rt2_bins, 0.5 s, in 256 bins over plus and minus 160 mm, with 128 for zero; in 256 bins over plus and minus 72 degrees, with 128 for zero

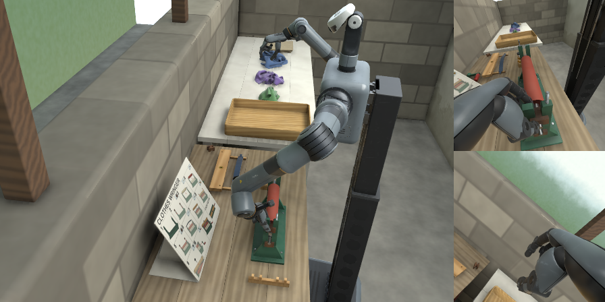R 445 -486 509, 29 7 -96, 93 24 29, 25, tips 17 18 123, 26 75 125, 6 44 75, -13 40 67. L 236 389 171, -46 -8 -89, -32 94 9, 11, tips 17 -27 123, 25 -63 125, 6 -45 64, -14 -43 57. Base. Camera 68 1548 1225, 23 -81 -53, -96 -29 2

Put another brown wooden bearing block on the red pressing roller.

0 128 128 128 128 128 128 189 128 128 128 128 128 128 128 128 128 128 128 128 128 127 125 128 129 127 255 125 141 132 129 116 132 128 128 128 128 128 128 128 128 128
